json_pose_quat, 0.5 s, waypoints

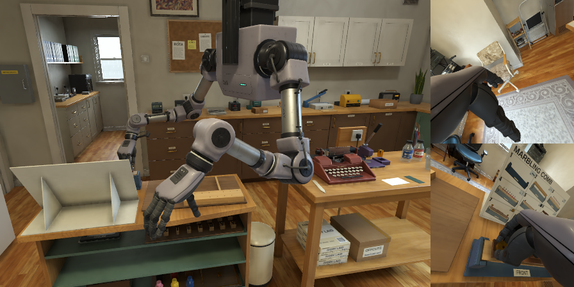R 424 -434 968, -1 0 -100, 65 76 -1, 17, tips 13 29 124, 21 58 125, 5 63 124, -12 43 55, -28 40 51. L 488 350 1125, 0 0 -100, -100 0 0, 96, tips 15 12 123, 26 -105 124, 5 -106 125, -16 -106 122, -40 -102 103. Base. Camera 666 854 1478, -48 -83 -30, -86 50 -1
{"right": {"position": [0.424, -0.434, 0.968], "rotation": [0.004, -0.345, -0.939, 0.003], "gripper": 0.017, "thumb": [0.013, 0.029, 0.124], "index": [0.021, 0.058, 0.125], "middle": [0.005, 0.063, 0.124], "ring": [-0.012, 0.043, 0.055], "little": [-0.028, 0.040, 0.051]}, "left": {"position": [0.488, 0.350, 1.125], "rotation": [0.001, 0.707, -0.707, 0.001], "gripper": 0.096, "thumb": [0.015, 0.012, 0.123], "index": [0.026, -0.105, 0.124], "middle": [0.005, -0.106, 0.125], "ring": [-0.016, -0.106, 0.122], "little": [-0.040, -0.102, 0.103]}, "base": [0.000, 0.000, 0.000]}

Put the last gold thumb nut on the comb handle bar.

{"right": {"position": [0.429, -0.434, 0.968], "rotation": [0.000, -0.674, -0.739, 0.001], "gripper": 0.002, "thumb": [0.018, 0.055, 0.115], "index": [0.021, 0.049, 0.122], "middle": [0.005, 0.049, 0.118], "ring": [-0.012, 0.042, 0.056], "little": [-0.027, 0.039, 0.051]}, "left": {"rotation": [0.000, 0.707, -0.707, 0.001]}}
